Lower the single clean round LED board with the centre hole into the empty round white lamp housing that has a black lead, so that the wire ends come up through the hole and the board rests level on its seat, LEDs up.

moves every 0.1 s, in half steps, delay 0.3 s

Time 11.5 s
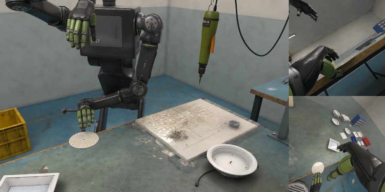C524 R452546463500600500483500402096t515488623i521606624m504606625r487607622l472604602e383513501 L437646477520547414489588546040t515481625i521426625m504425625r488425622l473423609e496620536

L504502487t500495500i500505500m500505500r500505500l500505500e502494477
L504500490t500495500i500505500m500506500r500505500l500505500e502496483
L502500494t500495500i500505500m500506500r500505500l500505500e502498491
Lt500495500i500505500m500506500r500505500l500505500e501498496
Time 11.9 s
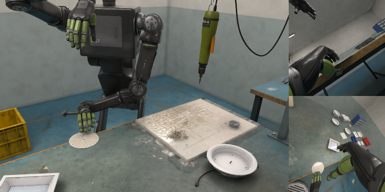C524 R452546463500600500483500402096t515488623i521606624m504606625r487607622l472604602e383513501 L438648475520547414489588546029t515476625i521433625m504432626r488432622l473430609e496619535

Lt500495500i500505500m500506500r500505500l500505500
Lt500495500i500506500m500506500r500505500l500505500
Lt500495500i500506500m500506500r500505500l500505500
Lt499494500i500506500m500501500r500505500l500505500
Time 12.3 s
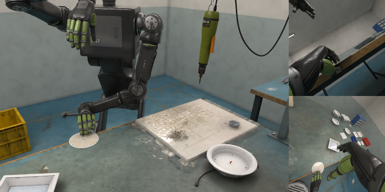C524 R452546463500600500483500402096t515488623i521606624m504606625r487607622l472604602e383513501 L438648473520547414489588546016t515470625i521439626m504439626r488438622l472436609e496619532

L501498501t499494500i500500499m500501499r500505500l500505500
Lt500498500i500503499m500503499r500507500l500507500
Lt501491497i499508497m500506498r500503499
L501500501t502484493i499513496m500508497r501504498
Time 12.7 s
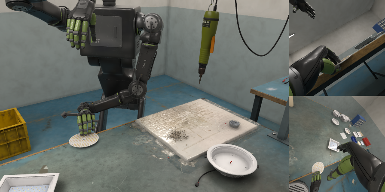C524 R452546464500600500483500402096t515488623i521606624m504606625r487607622l472604602e383513501 L438648473520547414489588546005t515464625i521444626m504443627r488445622l472443609e496619532

Lt503479491i499514495r501505498
Lt502481492m501508497r501504498
Lm501508496
Lr500504498
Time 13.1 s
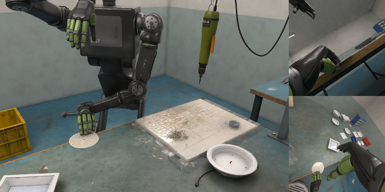C524 R452546463500600500483500402096t515488623i521606624m504606625r487607622l472604602e383513501 L438648473520547414489589545001t515461624i521446626m504445626r487447622l472450609e496619532

L501496501
L501488499
L504474493
L505464488m500506497
L505460488501500501500
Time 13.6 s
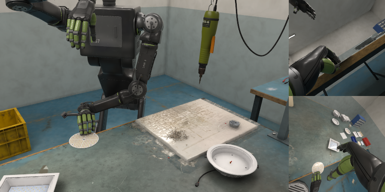C524 R452546463500600500483500402096t515488623i521606624m504606625r487607622l472604602e383513501 L438647473520546414490589545000t515460624i521446626m504445626r487448622l472450609e496619532

L508458488i499512495m500503499
L510454485
L513450482e522500490
L516446479
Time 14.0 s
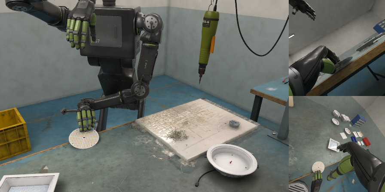C524 R452546463500600500483500402096t515488623i521606624m504606625r487607622l472604602e383513501 L439641470520547414490588546000t516460624i521447626m504448625r487449621l472450609e499619529

L518444476
L517448478
L516458482
L511470488t501485493i498513494r501503499
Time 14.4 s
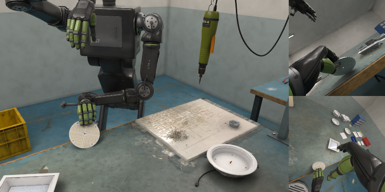C524 R452546463500600500483500402096t515488623i521606624m504606625r487607622l472604602e383513501 L441631466520547414489588546000t516458623i521447626m504448625r487449621l472450609e504619527

L505480494
L503488500
hold
hold
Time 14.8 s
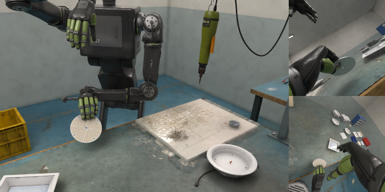C524 R452546463500600500483500402096t515488623i521606624m504606625r487607622l472604602e383513501 L444622462520547414489588546000t516458623i521447626m504448625r487449621l472450609e508618523

hold
L508498500500498500500
L522496496500496500500t501486495i501515494
L543494490500494500500
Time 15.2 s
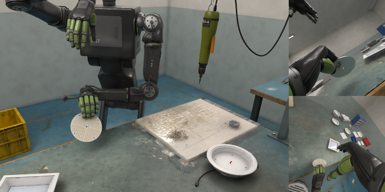C524 R452546463500600500483500402096t515488623i521606624m504606625r487607622l472604602e383513501 L445620462520547414490588546000t516458622i519446626m504448625r488450621l472450609e509618523

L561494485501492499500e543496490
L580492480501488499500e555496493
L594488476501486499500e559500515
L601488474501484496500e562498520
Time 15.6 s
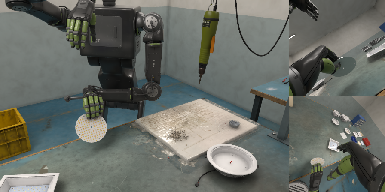C524 R452546463500600500483500402096t515488623i521606624m504606625r487607622l472604602e383513501 L451620460523547415488588546000t516459623i522447626m504448625r488450621l472450609e512618523

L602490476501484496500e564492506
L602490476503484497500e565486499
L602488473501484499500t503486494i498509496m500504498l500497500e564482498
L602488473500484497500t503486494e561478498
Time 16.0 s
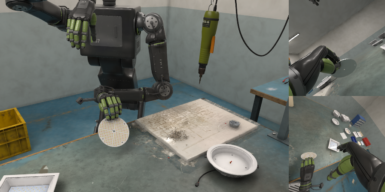C524 R452546463500600500483500402096t515488623i521606624m504606625r487607622l472604602e383513501 L472618454533548419485588546000t516457623i522450625m504448625r488451621l472450609e525617524

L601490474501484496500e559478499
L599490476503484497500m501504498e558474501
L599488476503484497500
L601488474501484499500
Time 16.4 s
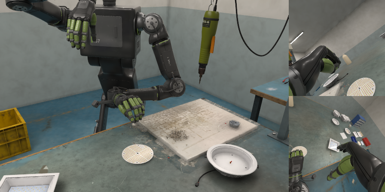C524 R452546463500600500483500402096t515488623i521606624m504606625r487607622l472604602e383513501 L495616448543548424482587545000t513455622i521449625m504449624r488452620l472447609e540613524

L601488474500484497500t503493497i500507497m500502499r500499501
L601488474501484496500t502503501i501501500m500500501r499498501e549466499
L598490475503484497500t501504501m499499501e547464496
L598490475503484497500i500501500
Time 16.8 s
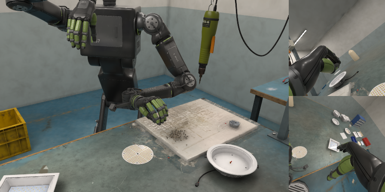C524 R452546463500600500483500402096t515488623i521606624m504606625r487607622l472604602e383513501 L518614442552549430478587544000t513455622i521449625m504449624r488452620l472447609e552607525

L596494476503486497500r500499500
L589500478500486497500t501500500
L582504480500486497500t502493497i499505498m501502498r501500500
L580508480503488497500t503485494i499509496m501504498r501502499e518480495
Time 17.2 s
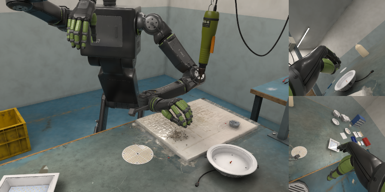C524 R452546463500600500483500402096t515488623i521606624m504606625r487607622l472604602e383513501 L541612435561548437475587543000t514459623i522449626m503448625r487450621l472447609e562600525

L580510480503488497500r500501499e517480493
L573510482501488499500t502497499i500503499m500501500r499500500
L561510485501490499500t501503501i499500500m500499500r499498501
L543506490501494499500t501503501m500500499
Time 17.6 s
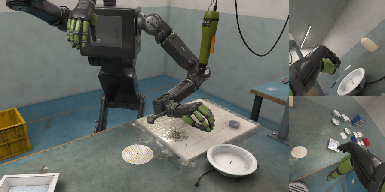C524 R452546463500600500483500402096t515488623i521606624m504606625r487607622l472604602e382513501 L560614430568548444472587541000t514456622i522450625m504449625r488451621l472447609e568595525

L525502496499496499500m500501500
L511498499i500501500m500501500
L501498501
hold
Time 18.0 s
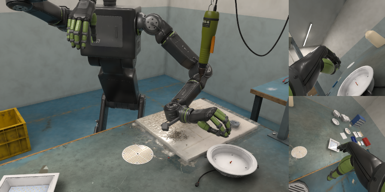C524 R452546463500600500483500402096t515488623i521606624m504606625r487607622l472604602e382513501 L572617427572548449471587540000t513458623i521449625m504448624r487449621l472447609e569593524

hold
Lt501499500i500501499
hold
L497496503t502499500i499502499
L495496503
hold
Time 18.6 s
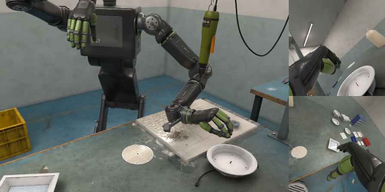C524 R452546463500600500483500402096t515488623i521606624m504606625r487607622l472604602e382513501 L573617427572547449471587539000t514459623i521449625m504449625r487449621l472447609e569593524

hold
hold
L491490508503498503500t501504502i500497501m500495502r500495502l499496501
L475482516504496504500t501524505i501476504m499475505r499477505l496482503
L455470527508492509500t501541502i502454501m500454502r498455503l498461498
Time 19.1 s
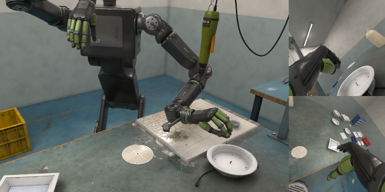C524 R452546463500600500483500402096t515488623i521606624m504606625r487607622l472604602e382513501 L573617427572547449471587539000t514459623i521449625m504449625r487449621l472447609e569593524

L436460536512486513500t501546497i500453497m500454498r500455498l501460494e485508487
L420452541514486515500i499470495r502472496e472518480
L412452545515486516500m500488497r502486496l503487494e448542483
L408456544517486520500l501493496e420562488
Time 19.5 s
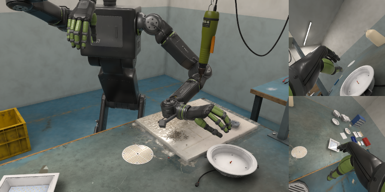C524 R452546463500600500483500402096t515488623i521606624m504606625r487607622l472604602e382513501 L568614430572552453466584542042t515481627i522425629m503423630r486425627l468427612e568594524

L404460538514490523500e396568485
L401472527513496525500l500498499e380564484
L400488516511502526500e372556490
L408512495510512525500e380546508
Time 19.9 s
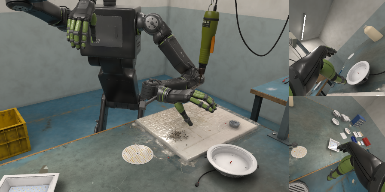C524 R452546463500600500483500402096t515488623i521606624m504606625r487607622l472604602e382513501 L549605440568566467451574547096t515511623i521395624m504394625r488394622l472398603e558602521

L421534478506522524500e402536525
L440552465501528520500e448522529
L452560457499532516500
L458566457498536511500
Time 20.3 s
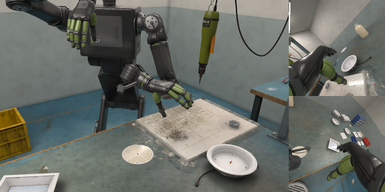C524 R452546463500600500483500402096t515488623i521606624m504606625r487607622l472604602e383513501 L528603443553580473439558554096t515512623i521395624m504394625r488394622l472396602e531615520

L458568460498536511500
L453564466499534510500
L450556475499532507500
L458540487500524506500
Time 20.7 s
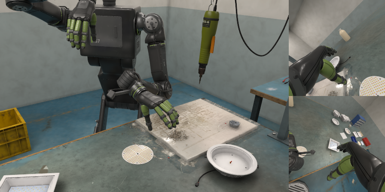C524 R452546463500600500483500402096t515488623i521606624m504606625r487607622l472604602e383513501 L515616433535586464447550568096t515512623i521395624m504394625r488394622l472396602e525618526

L471524496502514504500
L486510501501508501500
hold
L499498501
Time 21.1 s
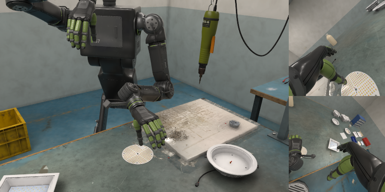C524 R452546463500600500483500402096t515488623i521606624m504606625r487607622l472604602e383513501 L505628427522588458460547579096t515512623i521395624m504394625r488394622l472396602e527618528

hold
hold
hold
hold
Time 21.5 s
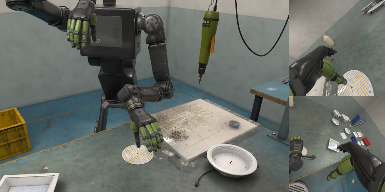C524 R452546463500600500483500402096t515488623i521606624m504606625r487607622l472604602e383513501 L503630427520589458463546580096t515512623i521395624m504394625r488394622l472396602e528618528

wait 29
L499500501
L500510500
L500522500499500499500
L499530499e504500504
L499530499497500500500
L500526500
L497522503
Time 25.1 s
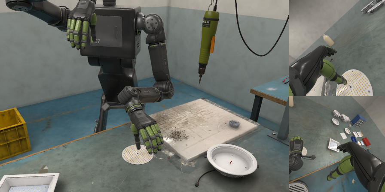C524 R452546463500600500483500402096t515488623i521606624m504606625r487607622l472604602e383513501 L503633427520588458463547580096t515512623i521395624m504394625r488394622l472396602e528618529

L492518506
L484516509
L467516516t502504499
L452514524t505508499e485504502
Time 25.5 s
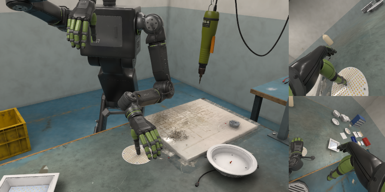C524 R452546464500600500483500402096t515488623i521606624m504606625r487607622l472604602e383513501 L503637426519588457463548580096t514511623i521395624m504394625r488394622l472396602e528618529

L438512530t508512498e488500495
L433510534t510515496e485500490
L430510537t510517495e485498484
L430512537t510516494e485496481
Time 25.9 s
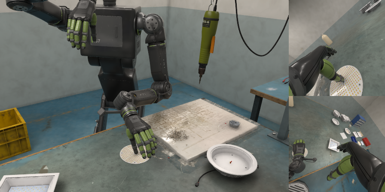C524 R452546463500600500483500402096t515488623i521606624m504606625r487607622l472604602e383513501 L497638429519588457463547580092t509502624i521395624m504394625r488394622l472396602e525619529

L431512535t507514494e472498489
L431512535t507512495
L430512537t505511496
L431512538t507510497
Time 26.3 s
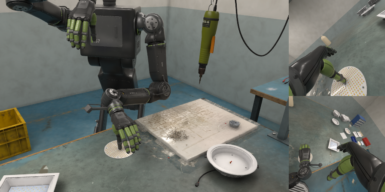C524 R452546464500600500483500402096t515488623i521606624m504606625r487607622l472604602e383513501 L483638436519588457463547580096t515509623i521395624m504394625r488394622l472396602e522618526

L431512538t505509497
L433512536
L435514533t506508497e455498505
L444512530t505507497e468494493
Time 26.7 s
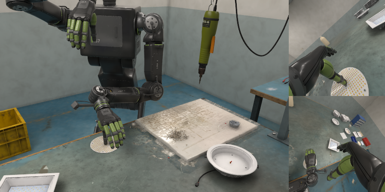C524 R452546464500600500483500402096t515488623i521606624m504606625r487607622l472604602e383513501 L468638442519589458463547580096t515514622i521395624m504394625r488394622l472396602e512619526

L460512524t504506497e481494488
L475510516t502506497e491496489
L488500511t502505498e498496487
L498488506t502504498e502496486
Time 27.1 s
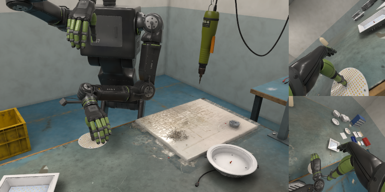C524 R452546464500600500483500402096t515488623i521606624m504606625r487607622l472604602e383513501 L455638449519589458463546581096t515515622i521395624m504394625r488394622l472396602e503618527

L500476503t502502499e502496489
L500472503t499496502e500496492
L500480503t498494503
hold
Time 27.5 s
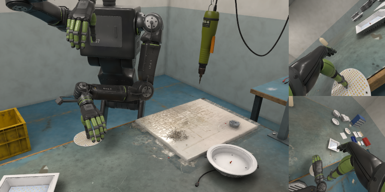C524 R452546463500600500483500402096t515488623i521606624m504606625r487607622l472604602e383513501 L452637451520589458463546580096t517519620i521395624m504394625r488394622l472396602e502617524

Lt499497501
hold
hold
hold
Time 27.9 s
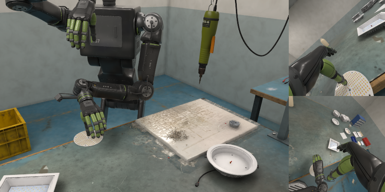C524 R452546463500600500483500402096t515488623i521606624m504606625r487607622l472604602e383513501 L452634451520588457463547580096t516513623i521395624m504394625r488394622l472396602e502617523

L501498501
L503498500
hold
hold
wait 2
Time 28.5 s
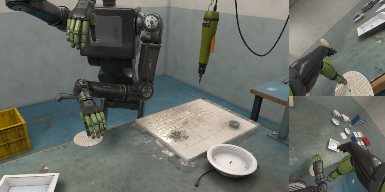C524 R452546463500600500483500402096t515488623i521606624m504606625r487607622l472604602e383513501 L452634451520588457463547580096t515512623i521395624m504394625r488394622l472396602e502617523

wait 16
L495498514494502498500t500485501i500514501m500511500r500511500l501507504
L488496532490504496500t500483501i500515501m500512500r500512500l501508504
L479496551484508494500t500486501i500513500m500512500r500512500l500507504
L471498565478510491500t500487500i500511500m500512500r500512500l500511504
L471500568474510490500t500493500i500505500m500512500r500512500l500511502
L473502567474510490500t500495500i500505500m500510500r500510500
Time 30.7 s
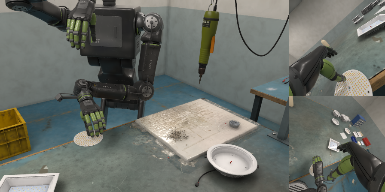C524 R452546463500600500483500402096t515488623i521606624m504606625r487607622l472604602e383513501 L451634453521586454465551579080t515500624i521407626m504403625r488403622l472402606e502618524

L477504562474510490500t500497500i500504500r500505500l500505500
L482506559473508492500t500497500i500502500m500499500e502504515
L486510552473508492500t500490499i500505499m500501499
L488516543475508492500t500498500i500502500m500502500
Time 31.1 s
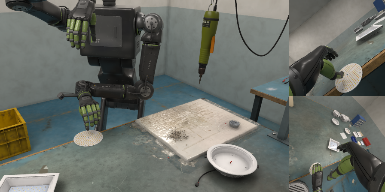C524 R452546464500600500483500402096t515488623i521606624m504606625r487607622l472604602e383513501 L445633467522575437474566570057t515489624i521416625m504417625r488417622l473415609e503620531

L490524532478506491500t500502500i501500500m500502500
L493528523481504494500
L495528517483502495500i500499500
L496524513487502496500
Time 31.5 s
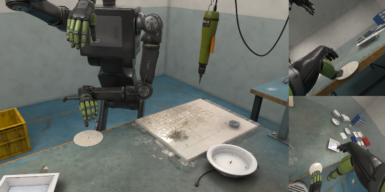C524 R452546463500600500483500402096t515488623i521606624m504606625r487607622l472604602e383513501 L441635478522559422483581557047t515482624i521421625m504419625r488419622l472417609e503621535

L499512507493502499500
L500502503
hold
hold
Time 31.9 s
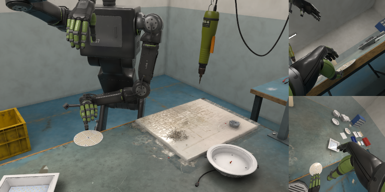C524 R452546463500600500483500402096t515488623i521606624m504606625r487607622l472604602e383513501 L440641481522547415488588546052t515486624i521420625m504420625r488419622l472417609e500621537

L503506500t500495500i500505500m500505500r500505500l500505500
L504514496
L502518494501500499500t500495500i500505500m500505500r500505500l500505500
L504518493t500496500i500505500m500505500r500505500l500505500
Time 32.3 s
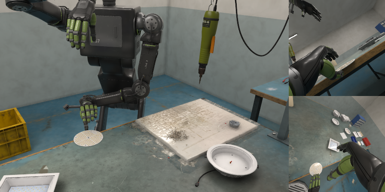C524 R452546463500600500483500402096t515488623i521606624m504606625r487607622l472604602e383513501 L440642481522547414488588545052t515487624i521420625m504420625r488419622l472417609e500620537

L504516493t500496500i500505500m500505500r500505500l500505500
L505512491t500496500i500505500m500505500r500505500l500505500
L504506490t500496500i500505500m500505500r500505500l500505500
L504502490t500496500i500505500m500505500r500505500l500505500
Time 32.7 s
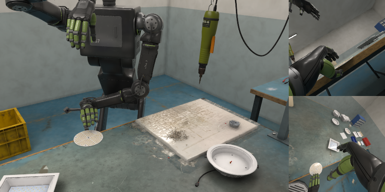C524 R452546463500600500483500402096t515488623i521606624m504606625r487607622l472604602e383513501 L441646480522547415488588546040t515481624i521426625m504426625r488425622l472424609e499620537

L504502490t500496500i500505500m500505500r500505500l500505500
L504500490t499496500i500505500m500505500r500505500l500505500
L502498494t499496500i500505500m500505500r500505500l500505500
Lt500495500i500505500m500505500r500505500l500505500
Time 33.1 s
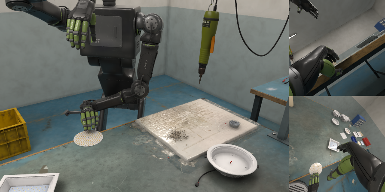C524 R452546463500600500483500402096t515488623i521606624m504606625r487607622l472604602e383513501 L441648478522547415488588546029t516476624i521432625m504433625r488432622l472430609e499620536

Lt500495500i500505500m500505500r500505500l500505500
L501498501t500495500i500505500m500505500r500505500l500505500
Lt500495500i500505500m500505500r500505500l501505500
Lt500495500i500505500m500505500r500505500l501505500
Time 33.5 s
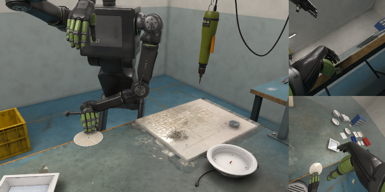C524 R452546463500600500483500402096t515488623i521606624m504606625r487607622l472604602e383513501 L442648476522547415488588546017t515471624i521439625m504439625r488438622l472437609e499620535

Lt500495500i500505500m500501500r500506500l500505500
Lt500495500l500504500
Lt500496499i500503499m500503499r500506500l500505500
Lt501488496i500507497m501506498r500503499
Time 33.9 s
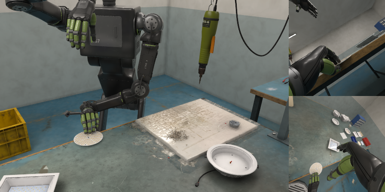C524 R452546463500600500483500402096t515488623i521606624m504606625r487607622l472604602e383513501 L442648476522547415488588546006t515465625i521444626m504444626r488444622l473443609e499620535

Lt502481492i499511495m501507497r501505498
Lt502480492i499512495m501507497r501506497
Lt502482492i499512495m500507496r501505498
hold
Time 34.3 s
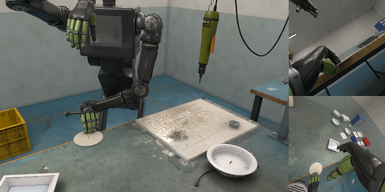C524 R452546464500600500483500402096t515488623i521606624m504606625r487607622l472604602e383513501 L442648476522547414488588545002t515462624i521446626m504445626r487448623l472449609e499620535

L501496499
L503486497
L502474494
L505466491
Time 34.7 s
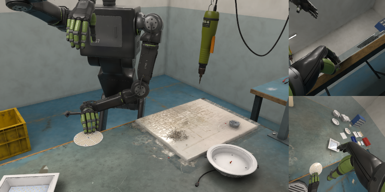C524 R452546463500600500483500402096t515488623i521606624m504606625r487607622l472604602e383513501 L442648476523546414489589545000t515461623i521447625m504446625r487448622l472450609e499620535

L505460488m501504499
L506458487e517502502
L510454485
L512450484
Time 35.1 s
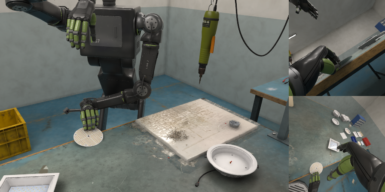C524 R452546463500600500483500402096t515488623i521606624m504606625r487607622l472604602e383513501 L442642474522547415489588546000t516460623i521447625m504448624r488450622l472450609e501620534

L516446479t501485494i499512494r500503498
L518444476
L520448478
L516456482
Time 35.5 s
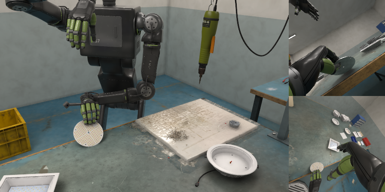C524 R452546463500600500483500402096t515488623i521606624m504606625r487607622l472604602e383513501 L444632470522547415488588546000t516459622i521447625m505448625r488451622l472450609e505620533

L511470488
L505480494
hold
Lt500486495i498513495
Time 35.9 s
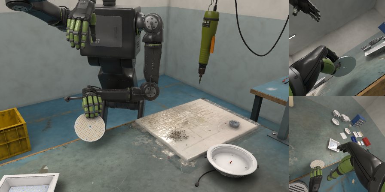C524 R452546463500600500483500402096t515488623i521606624m504606625r487607622l472604602e383513501 L448622465522547415488588546000t516458622i522447625m505448625r487451621l472450609e510620529

hold
hold
L510496498500498500500
L521496495501496499500
